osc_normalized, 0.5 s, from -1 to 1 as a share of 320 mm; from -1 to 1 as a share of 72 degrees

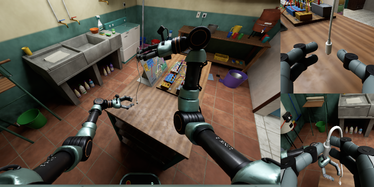R 583 -2 509, 29 87 -41, 94 -34 -6, 6, tips 0 -13 145, 12 10 146, -12 10 147. L 618 70 104, 29 -92 -26, -95 -31 3, 32, tips 0 25 146, 12 -24 147, -12 -23 146. Base. Head 0 48. Camera 134 0 746, 67 0 -74, 0 -100 0

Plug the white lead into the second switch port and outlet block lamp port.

[-0.001, 0.000, 0.000, 0.000, 0.000, 0.000, 1.00, 0.000, 0.000, 0.000, 0.000, 0.000, 0.000, 0.000, 0.000, 0.000, 0.018, -0.049, -0.011, 0.010, 0.003, 0.000, 0.49, 0.000, 0.000, 0.000, 0.000, 0.000, 0.000, 0.000, 0.000, 0.000, 0.000, 0.000, 0.000, 0.000, 0.000]
